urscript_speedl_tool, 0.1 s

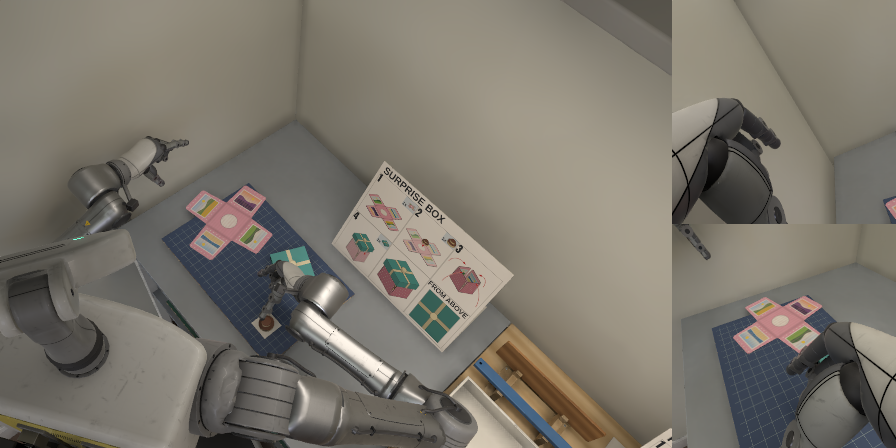R -46 1244 537, -59 79 -16, -4 17 98, 70, tips 9 -9 133, 17 107 136, 7 47 80, -11 44 71. L -288 1179 850, 40 82 42, -43 57 -70, 72, tips 9 9 133, 17 -111 134, 6 -47 81, -11 -44 71. Base. Camera 1393, 9 86 51, 99 -10 0

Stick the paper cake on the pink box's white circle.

speedl(in_tool([-0.060, -0.013, 0.069, 0.23, -0.14, -0.21]), a=5) # right
rq_move(111) # right
set_thumb([0.011, 0.040, 0.003]) # right
set_index([0.008, -0.043, 0.001]) # right
set_middle([0.000, 0.000, 0.000]) # right
set_ring([0.000, 0.000, 0.000]) # right
speedl(in_tool([0.030, 0.037, 0.063, -0.09, 0.13, -0.03]), a=5) # left
rq_move(114) # left
set_thumb([0.011, -0.030, 0.003]) # left
set_index([0.010, 0.034, -0.006]) # left
set_middle([0.000, 0.000, 0.000]) # left
set_ring([0.000, 0.000, 0.000]) # left
set_base([0.000, 0.000, 0.00])
